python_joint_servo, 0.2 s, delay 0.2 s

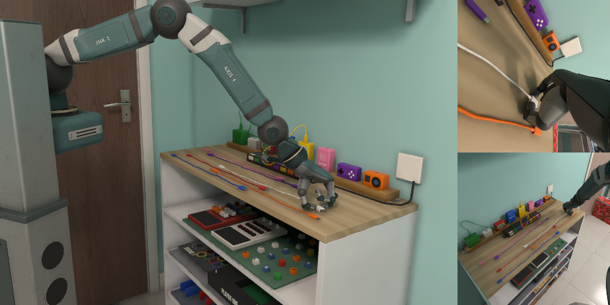R joints 72 62 81 -4 -28, 263 -652 -2, -24 -20 -95, 64 -77 0, 4, tips 18 33 106, 18 60 107, 6 44 69. Torso joints 712. Base. Camera -671 -816 376, 89 39 -24, 41 -91 1
arm.servo_j([1.265, 1.082, 1.418, -0.065, -0.497])
arm.gripper.move(0.004)
arm.move_thumb(0.018, 0.033, 0.106)
arm.move_index(0.018, 0.060, 0.107)
arm.move_middle(0.006, 0.044, 0.069)
torso.move(0.712)
base.move(0.000, 0.000, 0.000)

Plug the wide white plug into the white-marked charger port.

arm.servo_j([1.266, 1.064, 1.427, -0.055, -0.499])
arm.gripper.move(0.000)
arm.move_thumb(0.018, 0.036, 0.104)
arm.move_index(0.019, 0.055, 0.105)
arm.move_middle(0.006, 0.044, 0.064)
